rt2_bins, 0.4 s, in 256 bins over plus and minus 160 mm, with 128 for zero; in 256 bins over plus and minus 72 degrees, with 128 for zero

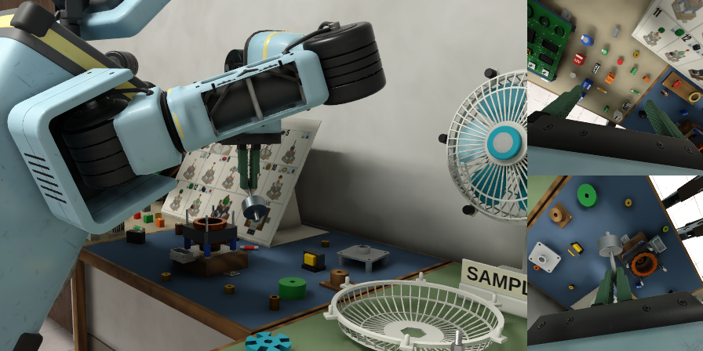R 414 -134 167, 0 -1 -100, -91 42 0, 7. L 402 333 171, 0 0 -100, 35 -94 0, 110. Base. Camera -301 -998 371, 65 74 -17, 76 -65 1

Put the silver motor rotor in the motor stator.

0 110 148 166 172 110 160 255 128 128 128 128 128 128 0 128 128 128
